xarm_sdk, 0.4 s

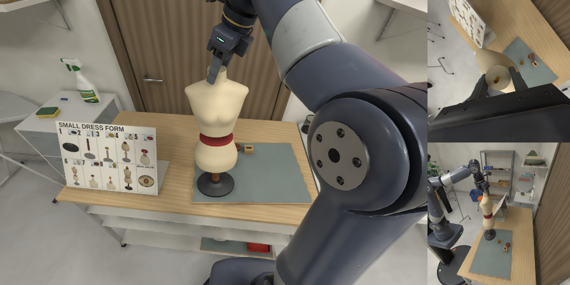R 478 191 1332, 14 31 -94, 91 -42 -1, 48. Base. Head 5 46. Camera 21 161 1555, 69 6 -72, 9 -100 0
arm.set_servo_cartesian([478.3, 191.1, 1332.1, -179.7, -19.8, 65.4])
arm.set_gripper_position(372)
base.move(0.0, 0.0, 0.0)
head.move(4.9, 46.0)

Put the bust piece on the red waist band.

arm.set_servo_cartesian([477.4, 190.3, 1322.5, -179.7, -19.8, 65.3])
arm.set_gripper_position(295)
head.move(4.8, 46.0)
